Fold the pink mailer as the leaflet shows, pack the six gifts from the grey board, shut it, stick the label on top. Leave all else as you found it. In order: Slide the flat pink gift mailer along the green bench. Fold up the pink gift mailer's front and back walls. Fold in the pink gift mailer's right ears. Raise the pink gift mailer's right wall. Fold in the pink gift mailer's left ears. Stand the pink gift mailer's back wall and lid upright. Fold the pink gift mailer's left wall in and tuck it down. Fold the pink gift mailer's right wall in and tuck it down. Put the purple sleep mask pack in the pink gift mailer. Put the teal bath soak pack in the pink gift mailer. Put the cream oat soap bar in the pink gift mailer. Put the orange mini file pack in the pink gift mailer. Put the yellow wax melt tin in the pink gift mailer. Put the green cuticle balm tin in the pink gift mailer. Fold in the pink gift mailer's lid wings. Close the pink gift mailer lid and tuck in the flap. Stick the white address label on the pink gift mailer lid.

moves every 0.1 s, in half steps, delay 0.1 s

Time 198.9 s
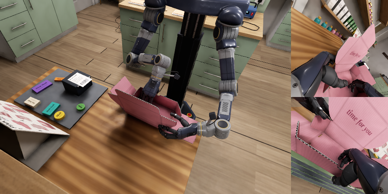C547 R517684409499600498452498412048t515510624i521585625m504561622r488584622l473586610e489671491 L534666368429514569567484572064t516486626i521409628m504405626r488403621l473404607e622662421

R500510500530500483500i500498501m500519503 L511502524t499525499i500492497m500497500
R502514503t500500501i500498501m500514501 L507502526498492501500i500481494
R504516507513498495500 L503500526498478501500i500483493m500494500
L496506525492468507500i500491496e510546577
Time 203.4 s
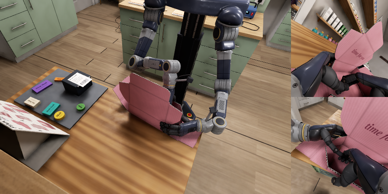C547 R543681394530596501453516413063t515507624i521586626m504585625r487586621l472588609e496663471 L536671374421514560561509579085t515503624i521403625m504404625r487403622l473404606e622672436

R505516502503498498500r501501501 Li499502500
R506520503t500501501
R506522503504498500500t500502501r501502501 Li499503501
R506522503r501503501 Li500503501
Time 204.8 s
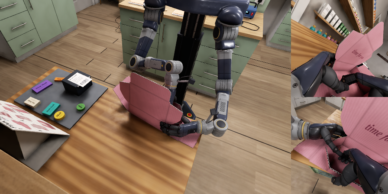C547 R544681393527596500449514415062t515508625i521586626m504585625r488585621l472588609e497662470 L536671373427515567568507573084t515503624i521404626m504404625r487403622l473404606e622670431

R509522495r500507501 L507482487521510479500e513468461
R507522501503502494500m500506501r500508502 L501484502517488481500i501501499e524506514
R506522503 L499498510502480499500e516528541
Rm501507501 L500512509484482516500
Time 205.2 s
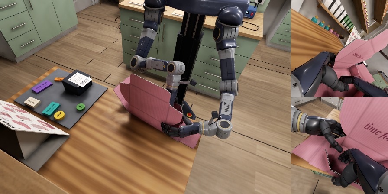C547 R544681392527596498444514418062t516509624i521586626m503585625r488585621l472588609e498661468 L537667372430514570569489571084t515503624i521405625m504403625r487402622l473404606e624664423

Rt500500501 L500516504482490517500
R504524503r499508501 L500512500486496512500i500500501
L499508498492500507500
Rm500504501 Li499501501
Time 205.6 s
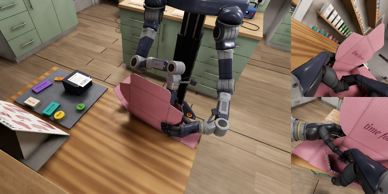C547 R544681392527596498444513418064t515508624i521586626m504587625r488586622l472588609e498661468 L537670372424514564565505576084t515503624i522403625m504404625r487403622l473404606e623669430

Rt500501500
Rm500503501
hold
Rt499501500r499509501
L500500500502500499500
R500524504m500502501 L501494497508502493500
R495524507 L503488494514506488500i499502500
R488524511505498493500r499509500 L506488485515520485500
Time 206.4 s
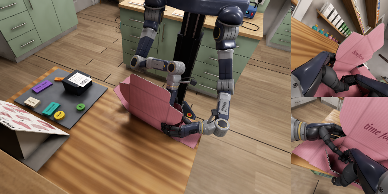C547 R544681392527596497444513418064t514508624i521586626m504587625r488586622l472588609e498661469 L537670372425514565565502576084t515503624i521404626m504404625r487403622l473404606e623668429

R481522515 L506492483510534490500
R477518517505500493500t500501500m499501501r498510500e484512520 L502502487496528505500
R475514516 L498514496483512519500
R477506517m498500501 L498516505483496519500i501500500
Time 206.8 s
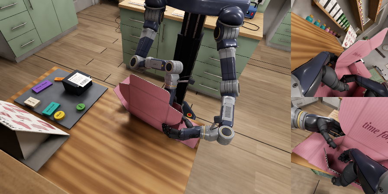C547 R543681393529596497446513417064t515508624i521586626m506587625r490588621l472588609e496663471 L539668369439513578578495562084t515503624i520404625m504404625r487403622l473404606e620659417

R482498517507502496500t501500500m497500501r496506501 L499510510489488513500
R493496508m498500500r496503501 L499504507495490507500
R508494498m499499500r497499500 Li500501500
R517500490m501498499r498498500
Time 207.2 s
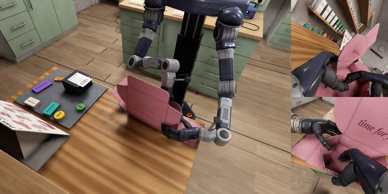C547 R540680395530595499446516418064t515508624i521586626m503588626r487595622l472588609e495663472 L539671370434514574575509566084t515503624i521403625m504404625r487403622l473404606e620662421

R524504486r500495500
R523508487r502494500 L500500504500498500500
R519510489r502494500 L498500505500494500500
R517510493r502495500 L498500508499490498500
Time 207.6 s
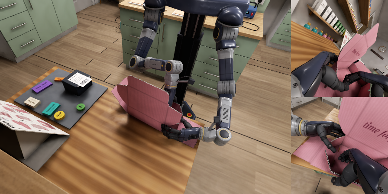C547 R544680392530595499445517418063t515507624i521586626m504586625r486590622l472588609e497661469 L539671370433513573574509566085t515503624i521403625m504404625r487403622l473404606e620663422

R517510493 L498500508499488498500
R515508494 L499498507500490500500
R510508497m500501500 L498498505500492500500i500502500
R507510501r501500501 Li500503501
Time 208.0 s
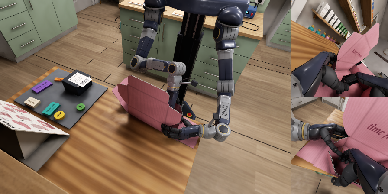C547 R547681390530595499445516418063t515507624i521586626m504585625r488584621l472588609e499660467 L538671371427514567569509572085t515503624i521403625m504404625r487403622l473404606e622667427

R504512503t500502500r501501501
R504516503503498498500r501502501 L499500503
R504520503504498500500r500503501
R500522504m500503501 L502498499503508498500
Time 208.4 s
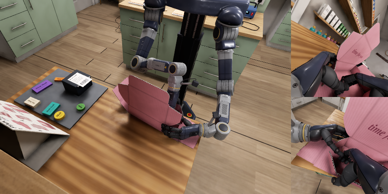C547 R547681389529596499445516418062t515508624i521586626m504584625r488583621l472588609e499660466 L538671371426514566567509574085t515503624i521403625m504404625r487403622l473404606e622668428

R498524508r500505501 L502494495510516492500
R494524510 L502484495517514481500i500503500e508468461
R491522512505500497500m499504501r499506501 L501478497524506473500e518476474
R491522512r499507501 L498486505515490485500e519504510
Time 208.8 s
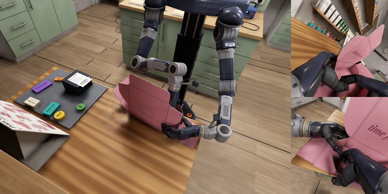C547 R547681390528596498445514417062t515508624i521586626m505584625r489583621l472588609e499660467 L539669370433514573573499568084t515503624i521404626m504404625r487403622l473404606e622663422

R490522510m498504502r498507501 L495498512498478501500
Rm498505502r497508502 L495510512484482513500
R491522509t500500501r497508502 L496518505477492520500i500501500
Rr497508501 L496518502480498518500
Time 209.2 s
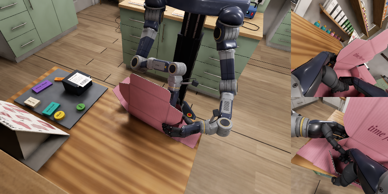C547 R547681390528596498446514417062t515508624i521586626m505585625r490584621l472588609e499660468 L538669371426514565565496576084t515503624i521405625m504403625r487403622l473404606e625667428

Rm497504501r496508501 L498512501488500511500i500500501
Rt500501500r496509501
Rr495509501
hold
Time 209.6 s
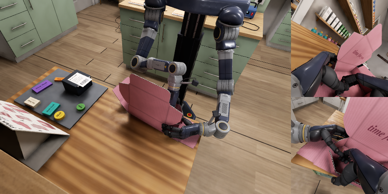C547 R547681390528596498446514417064t515507625i521586626m505586625r489585622l472588609e499661468 L538671371424514563565510576084t515503624i521404626m504404625r487403622l473404606e623669430

Rr494510500
Rt500500499 Li499501500
Rr494510500
Rt499500499 Li499502499
Rm498503501
Rr495509501
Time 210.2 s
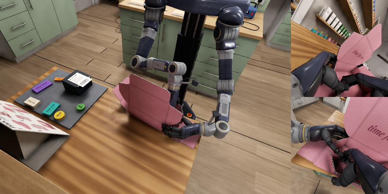C547 R547681390528596498446514417063t515508624i521586626m504586625r487586621l472588609e499661468 L538671371424514563565510576084t515503624i520404626m504404625r487403622l473404606e623669430

R485524510 L497492499510502492500i500501500
R482524512t500501501 L496484497518504483500
R475524516506502494500m498503501r496509501 L498482492519518480500i501501501
R469522519 L499488487515530485500
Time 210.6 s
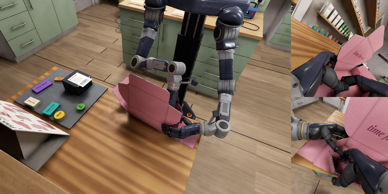C547 R546681391528596498446513417063t515508624i521586626m504586625r487587621l472588609e498661468 L538669371426514565566501575084t515503624i520404625m504404625r487403622l473404606e624667428

R468520520 L500500488498526501500
R469516519508502493500 L500514496483514519500
R472508520m499501501e484506516 L499516503484498520500
R477502517r496505500 L498510508489488513500
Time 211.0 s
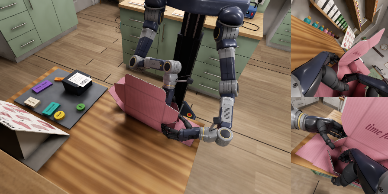C547 R541681393529596498447514416064t515508625i521586626m503588626r487589622l472588609e496663472 L539670369438514577578501562084t515503624i521404626m504403625r487403622l473404606e619659417

R493498508m500499500 L498504508494490506500
R509496500r497501500 Li500499500
R518500492m501498499r499499500 L499500503500498500500
R523506487m501498499r500497500
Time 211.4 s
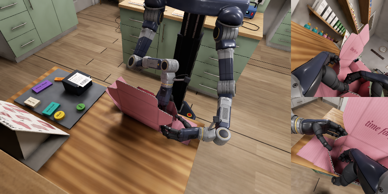C547 R540680394530595500446517417064t515508625i521586626m503588626r483594622l472588609e495663472 L538671370433514573574509566084t515503624i521404626m504404625r487403622l473404606e619663421

R523508487r502496500 L500498504500498500500i499501500
R521512488r502496501 L498500505500494500500
R517512490r503496501 L498502508500490500500
R517512493t501500499r502497501 L498500508500488500500
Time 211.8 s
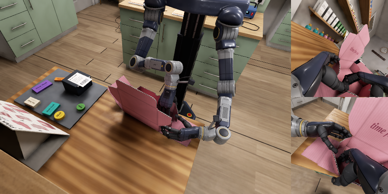C547 R544680391530595499446517418063t515508625i521586626m504586625r484589621l472588609e497661469 L538671370431514571572509569084t515503624i521403626m504403625r487403622l473404606e620664423

R516510496 L498500505500490500500
R512510498r502499501 L498500505500494500500
R507512501 Li500501500
R506516503r503500501
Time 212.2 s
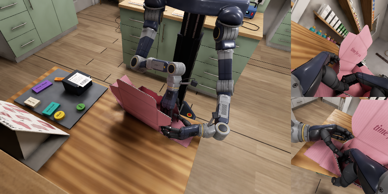C547 R546681389529596499446516418063t515507624i521586626m504586625r486585621l472588609e499660467 L537671371426514565567509574084t515503624i521403625m504404625r487403622l473404606e621668428

R506520503503498498500t500501501r502501501
R505522504r502502501 L500500500502502499500
R502524508503498498500r501503501 L501496497506510494500
R499524510m500501501r501504501 L503490494511516487500
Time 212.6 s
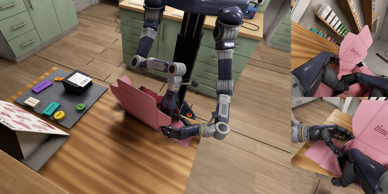C547 R546681389528596499446515417064t515507624i521586626m504585625r488584621l472588609e499660466 L537671371426514566567509574085t515503624i521403625m504403625r487403622l473404606e621667428

R494524510 L502482495521510479500m501501500e513472465
R492524511r499505501 L498478501523498476500
R493522513t499502500r499506501 L498490508509488491500
L494506510490482510500
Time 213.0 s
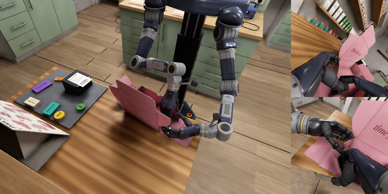C547 R546681390528596498446514417063t516507624i521586626m505585625r490583621l472588609e498660467 L538668370432514572571490570084t515503624i521404625m504403625r487403622l473404606e624663422

Rr498506501 L495518507478486522500
Rm497500501r498507501 L496520505472494524500
R493524508r497507501 L497516502478498519500m499501501
L497510502487500510500
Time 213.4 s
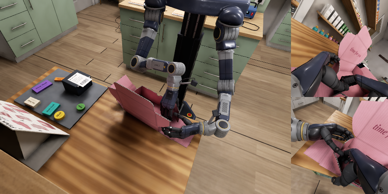C547 R546681390528596498447514416063t515509624i521586626m506587625r490585621l472588609e498661468 L537671371423514563564508576084t515503624i521404625m505404625r487403622l473404606e623669430

Rr496508501 L498506501493500504500i500499500
Rt499500500m497499501
Rr495508501 L497500502i499500500
Rm497499502 Li499501500m500500499
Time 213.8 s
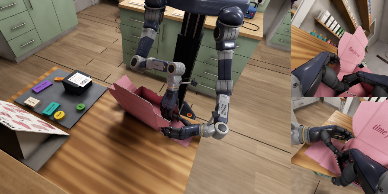C547 R546681390528596498447513416063t515509624i521586626m505587625r489585621l472588609e498661468 L537672371422514562563517576085t515503624i522403625m504404626r487403622l473404606e621669430

Rt500499500m497499502r495509501
hold
R490524510i500497500m498495501r498500501l500497500 L498500501i499502500
R490518510m499495500r499496500l500496500 L506496494
R488512511508504498500i500497500m499495500r500495500l500496500 L517490489
R480504518507504501500i500496500m499495500r500495500l500496500 L537476475
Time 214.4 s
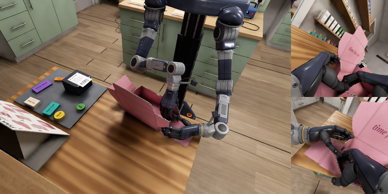C547 R545681390528596498447514416062t514507624i521584626m505585626r488584622l472585610e498661468 L538672370423514562563517576084t515503624i521404625m504404625r487403622l473404606e622669430

R471496525505504504500i500496500m499495500r500495500l500496500 L555464463497502499500i500499500
R463492528500504509500i500496500m500495500r500495500l500496500e479504516 L572456460488504495500e530460458
R456492529498504513500i500495500m500495500r500495500l500496500e477504520 L582454466475508491500e537454455
R454490532496504518500i500495500m500495500r500495500l500496500e479506521 L582466482455514484500i501500500
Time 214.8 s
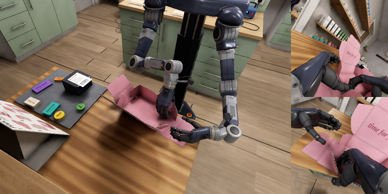C547 R539681394524597499444513418057t515507624i521579626m504578625r488577622l472580610e495662470 L549665363424517562565518574084t515503624i520404625m504404625r487403622l473404606e626664424

R455486534495502524500i500494500m500495500r500495500l500496500e482504517 L574482502440520478500
R459482534495502528500i500493500m500495500r500495500l500496500 L567490513434522475500
R463484532496500530500i500493500m500495500r500495500l500496500 L562494521430522473500
R475488525496500523500i500493500m500495500r500495500l500496500 L560498522428522474500
